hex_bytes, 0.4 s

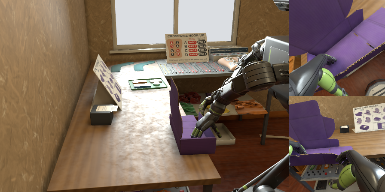R 341 636 1377, -19 71 -68, -98 -7 21, 63, tips 15 8 124, 21 86 126, 4 86 125, -13 86 122, -28 88 109. L 279 657 1152, 23 97 0, 97 -23 5, 96, tips 15 13 123, 21 -105 124, 4 -104 125, -13 -107 121, -28 -104 102. Base. Camera 1447, -1 36 93, 100 2 0

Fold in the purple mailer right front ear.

86F7BE89B7A17FC8375828008008008008008008008008008008008008008008008088048278008008000008008008008008008007FC7ED802800800800800800800800800800
